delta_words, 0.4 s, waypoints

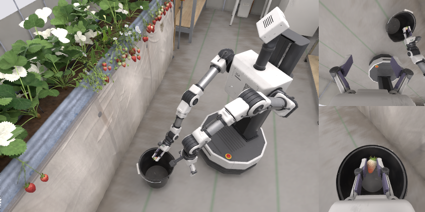R -28 1404 724, -60 58 -56, -69 -1 73, 25. L 142 1007 473, 0 100 0, -45 0 89, 96. Camera 1752, 0 75 66, 100 0 0

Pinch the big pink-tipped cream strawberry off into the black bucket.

R right 0 open 17 L right 0 tipaway 0
